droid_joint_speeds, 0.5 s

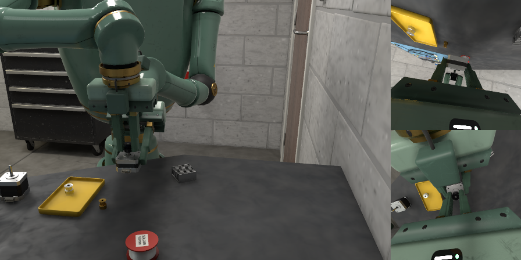R joints 82 31 -81 92 116 -110 124, 499 -131 104, -7 5 -100, 49 87 1, 16. L joints 25 -9 -50 97 8 -75 46, 495 -128 76, 71 -40 -58, 49 87 -1, 42. Torso joints 313. Camera 1116 -278 358, -85 39 -34, 42 91 0

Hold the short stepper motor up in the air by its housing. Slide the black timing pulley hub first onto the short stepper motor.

[-0.02, 0.00, 0.00, -0.01, -0.03, 0.02, -0.02, 0.89, 0.00, 0.00, 0.00, 0.00, 0.00, 0.00, 0.00, 0.71, 0.000]
